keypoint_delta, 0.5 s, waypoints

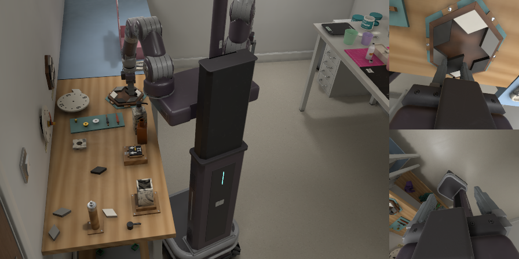R 288 1060 1861, 0 100 0, 97 0 -23, 94. L -278 1279 1817, 0 100 -1, -19 1 98, 35. Base. Camera 1336, 3 64 76, 100 -5 0

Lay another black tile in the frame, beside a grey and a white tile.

R500500500 L501508499500500494498501510 B500500500
